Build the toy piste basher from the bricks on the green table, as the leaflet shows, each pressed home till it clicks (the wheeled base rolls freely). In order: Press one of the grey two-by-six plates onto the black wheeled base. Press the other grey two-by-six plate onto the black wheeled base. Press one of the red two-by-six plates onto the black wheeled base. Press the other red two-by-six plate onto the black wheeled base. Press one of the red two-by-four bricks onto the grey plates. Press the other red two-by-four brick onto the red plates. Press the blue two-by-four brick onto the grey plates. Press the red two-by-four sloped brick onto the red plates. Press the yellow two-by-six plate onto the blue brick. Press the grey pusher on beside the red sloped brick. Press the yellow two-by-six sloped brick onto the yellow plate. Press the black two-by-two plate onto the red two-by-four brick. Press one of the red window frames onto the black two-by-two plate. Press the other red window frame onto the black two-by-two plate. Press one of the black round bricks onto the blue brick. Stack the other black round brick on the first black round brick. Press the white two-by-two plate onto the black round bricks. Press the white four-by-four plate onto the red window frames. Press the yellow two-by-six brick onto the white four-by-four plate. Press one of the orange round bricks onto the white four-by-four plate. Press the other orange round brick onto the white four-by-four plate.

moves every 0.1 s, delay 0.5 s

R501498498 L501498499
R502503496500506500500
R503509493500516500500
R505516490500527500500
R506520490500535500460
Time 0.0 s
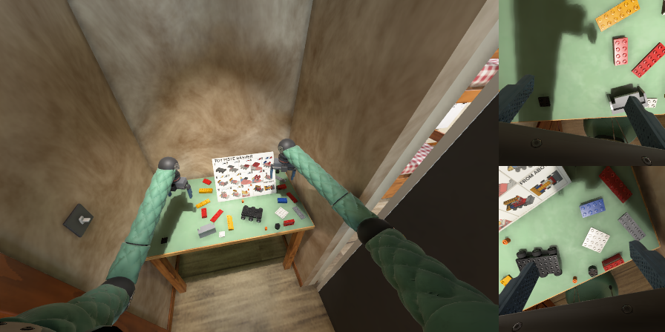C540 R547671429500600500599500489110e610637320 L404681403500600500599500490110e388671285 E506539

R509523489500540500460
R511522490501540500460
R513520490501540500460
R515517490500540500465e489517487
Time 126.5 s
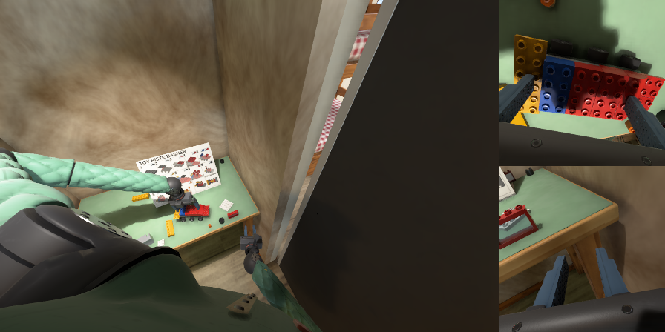C545 R500732357492533594600505506034e581688208 L414715375511599500599489505110e330575323 E525545

hold
L499499498
L500492498
L500483498
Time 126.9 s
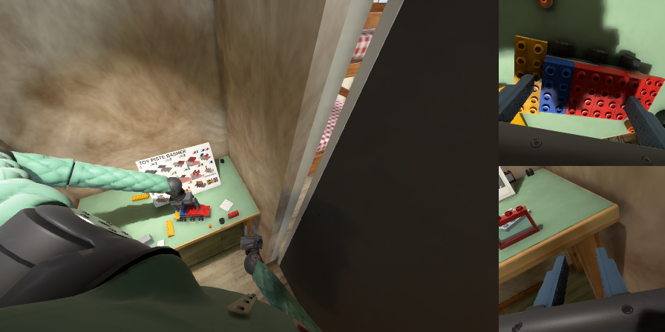C545 R501731356492533594600505506034e581687207 L414715374511599500599489505110e331575322 E525545

L496472495500499501500
L489467489500497501500
L475474478499492501500
L462485467499487502500
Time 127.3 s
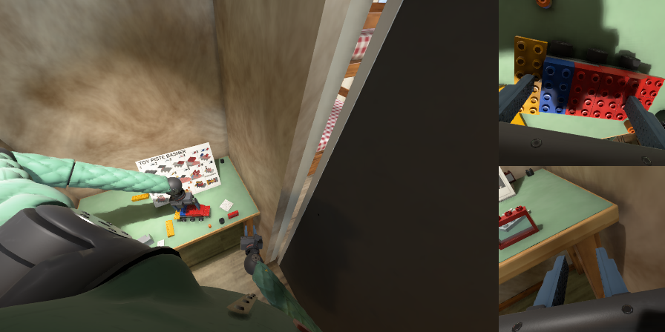C545 R501731356492533594600505506034e581687207 L414715374511599500599489505110e330574322 E525545

L455494461499485503500
L453499460498484503500e497464492
L455502461498485502500e498472492
L453503461499485502500
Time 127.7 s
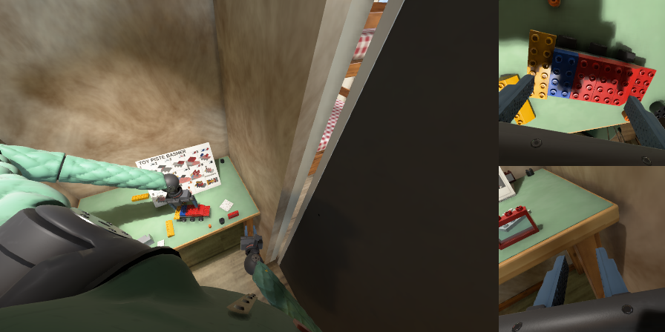C546 R501731356492533594600505506034e582687206 L412705372510599501599490507110e329565321 E525545

L454504460499486503500
L455505460499485503500
L458507462500485503500
L461511466500485503500
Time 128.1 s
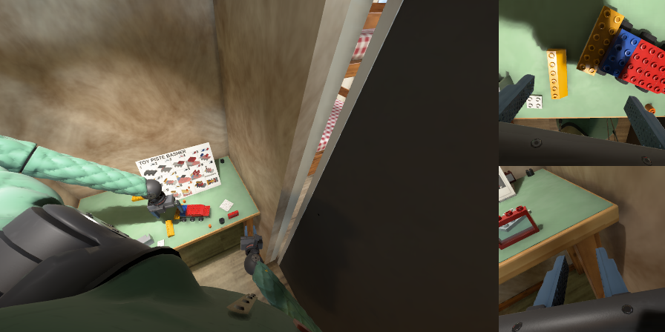C545 R501731356492533594600505506034e581687207 L395702358507600500596494527110e327546318 E525545

L471516475500489502500
L482518483500493502500
L492513491
L498504496
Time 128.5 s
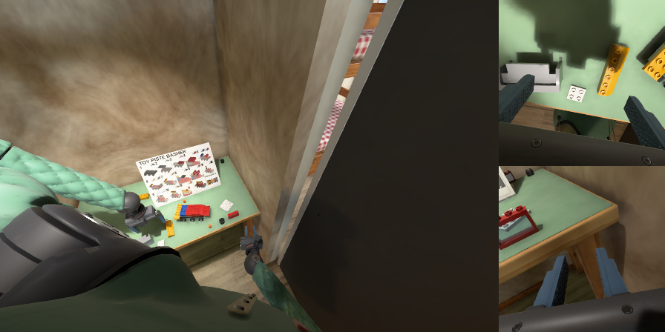C545 R501732356492533594600505506034e582687207 L375705342503600500588497547110e327535315 E525545

L501499498
L501498498500500500500
hold
hold
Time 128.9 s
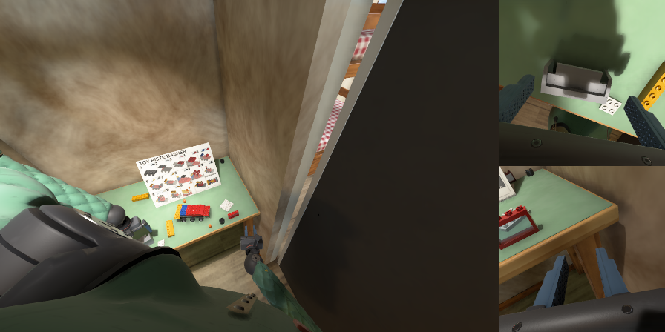C545 R501732356492533594600505506034e582687207 L363711331500600500579500561110e326537314 E525545

L501513499
L501527499
L501527499
L500515499
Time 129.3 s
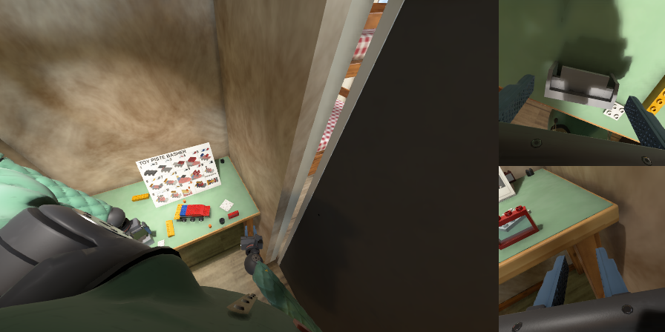C545 R501732356492533594600505506034e582687207 L362713330500600500579500562110e326538313 E525545

L501506498500500500500
L501501498500500500460
L500499498500500500460
L500499498500500500460
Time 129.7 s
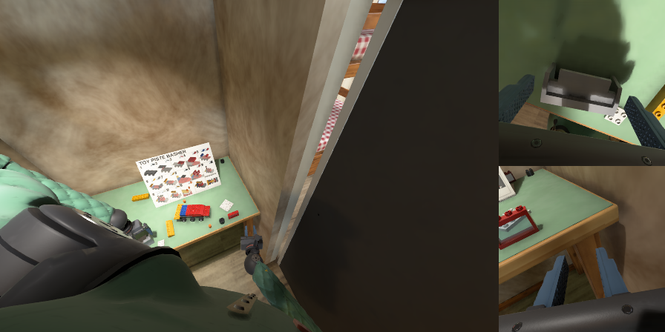C545 R501732356492533594600505506034e581687207 L362718331500600500579500562110e325544315 E525545

L501499499500500500460
L501499499500500500490
L500499499500500500490
L500499498500500500490
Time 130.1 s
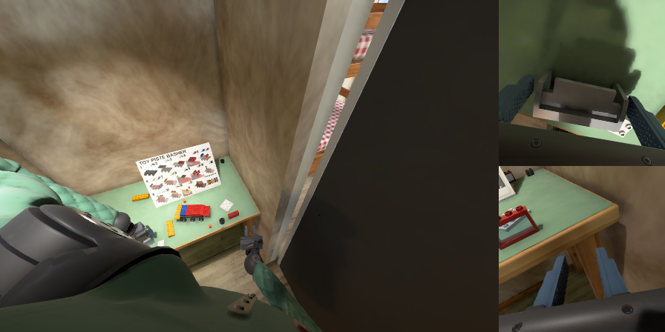C545 R501732356492533594600505506034e582687207 L362723331500600500579500562110e326548315 E525545

hold
L502496499
L507483500
L516468503500498500500
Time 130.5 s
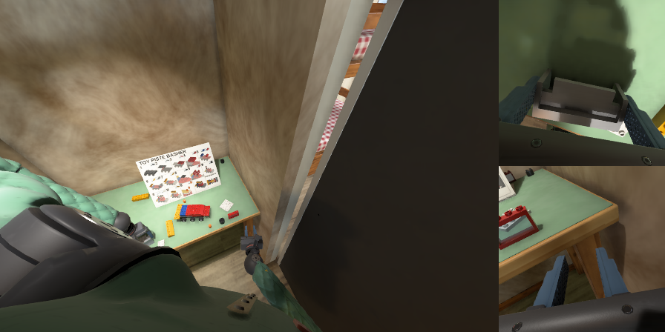C545 R501732356492533594600505506034e582687207 L362723331500600500579500562095e326548315 E525545

L532463509500493500500
L547468514500488500500
L556476518500486500500
L558483522500485500500
L557489526500485500500
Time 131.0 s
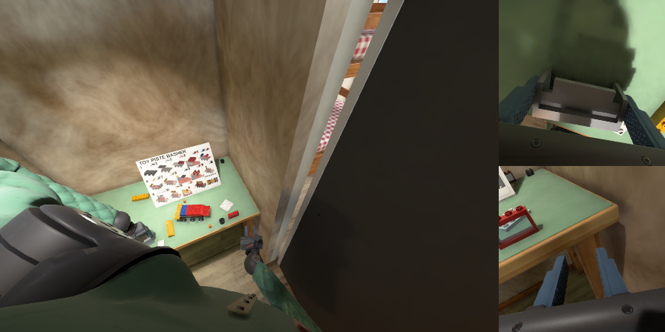C545 R501732356492533594600505506034e582687207 L363721331500600499579500562094e326546315 E525545

L557491529501485500500
L555493531501486500500
L555494532500486500500
L554495534500485500500
